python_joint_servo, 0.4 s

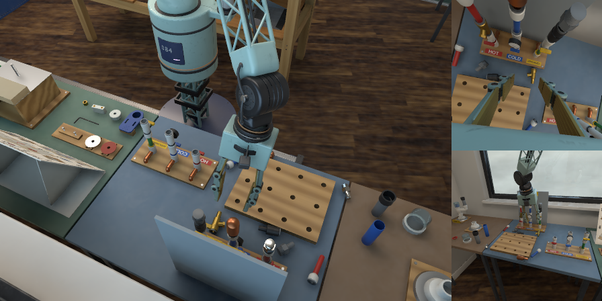R joints -44 49 86 -22 40 -126, 752 584 154, 25 -9 -96, 9 -99 11, 73. Torso joints 162. Base. Camera 1170 773 977, -54 -27 -80, -42 91 -2
arm.servo_j([-0.766, 0.857, 1.503, -0.382, 0.691, -2.192])
arm.gripper.move(0.073)
torso.move(0.162)
base.move(0.000, 0.000, 0.000)

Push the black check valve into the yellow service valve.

arm.servo_j([-0.775, 1.001, 1.235, -0.093, 0.855, -2.466])
